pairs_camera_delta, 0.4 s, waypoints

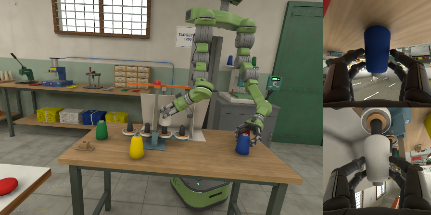R 26 29 954, -69 44 57, -56 18 -81, 50, tips 18 -32 146, 18 34 146, -18 30 146, -18 -29 146. L 446 175 921, -64 66 -38, 66 22 -72, 58, tips 18 37 147, 18 -37 147, -18 -37 147, -18 37 147. Base. Camera 452, 6 -97 -25

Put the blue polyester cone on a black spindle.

R: position x=-2 y=+28 z=+7 rotation rx=-0.1 ry=-0.1 rz=+0.0 grip=-14 thumb thumb_x=+0 thumb_y=+18 thumb_z=-5 index index_x=+1 index_y=-26 index_z=-8 middle middle_x=+1 middle_y=-25 middle_z=-8 ring ring_x=+1 ring_y=+23 ring_z=-7 | L: position x=+0 y=+0 z=+0 grip=-7 thumb thumb_x=+0 thumb_y=-2 thumb_z=-1 index index_x=+0 index_y=+1 index_z=+0 middle middle_x=+0 middle_y=+8 middle_z=+0 ring ring_x=+0 ring_y=-8 ring_z=+0
